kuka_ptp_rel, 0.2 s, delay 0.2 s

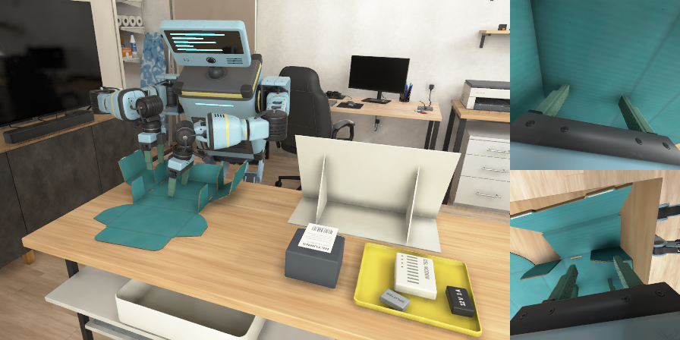R joints 125 29 -87 99 93 -94 -18, 516 -110 887, 0 0 -100, -100 4 0, 66. L joints 118 14 -89 81 91 -78 -25, 549 -11 816, -1 -21 -98, 100 -3 0, 92. Torso joints 321. Base. Camera 1619 528 1350, -90 -22 -37, -24 97 1

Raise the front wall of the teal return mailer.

R: PTP_REL {A1 -0.22, A2 -0.13, A3 -0.13, A4 -0.49, A5 -0.12, A6 0.14, A7 -0.37}
R: GRIP(66.2)
L: PTP_REL {A1 3.33, A2 1.71, A3 1.28, A4 6.26, A5 2.62, A6 -1.89, A7 4.85}
L: GRIP(33.8)
SET_torso({t1 1.1})
